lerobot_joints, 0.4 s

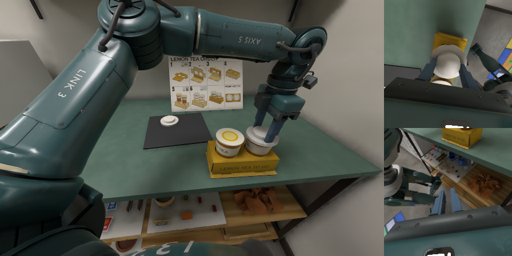R joints 110 109 -103 112 -39 85 -78, 291 -357 78, 10 82 -56, 99 -12 0, 14. L joints 124 3 -110 74 -53 84 1, 464 -35 132, 2 0 -100, -89 -46 -1, 56. Torso joints 275. Base. Head 24 36. Camera 108 36 358, 74 33 -59, 40 -91 0
{"right_j1.pos": 109.5, "right_j2.pos": 109.1, "right_j3.pos": -103.4, "right_j4.pos": 112.5, "right_j5.pos": -39.1, "right_j6.pos": 85.4, "right_j7.pos": -77.8, "right_grip.pos": 13, "left_j1.pos": 124.0, "left_j2.pos": 2.8, "left_j3.pos": -110.5, "left_j4.pos": 74.1, "left_j5.pos": -53.0, "left_j6.pos": 83.7, "left_j7.pos": 0.7, "left_grip.pos": 51, "t1.pos": 274.6, "forward.pos": 0.0, "left.pos": 0.0, "turn_left.pos": 0.0, "pan.pos": 23.8, "tilt.pos": 36.0}

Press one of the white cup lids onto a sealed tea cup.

{"right_j1.pos": 109.6, "right_j2.pos": 109.1, "right_j3.pos": -103.2, "right_j4.pos": 112.5, "right_j5.pos": -39.0, "right_j6.pos": 85.5, "right_j7.pos": -77.6, "right_grip.pos": 13, "left_j1.pos": 124.3, "left_j2.pos": 2.6, "left_j3.pos": -110.6, "left_j4.pos": 74.3, "left_j5.pos": -53.1, "left_j6.pos": 84.1, "left_j7.pos": 1.0, "left_grip.pos": 63, "t1.pos": 273.9, "forward.pos": 0.0, "left.pos": -0.1, "turn_left.pos": 0.0, "pan.pos": 23.8, "tilt.pos": 36.0}
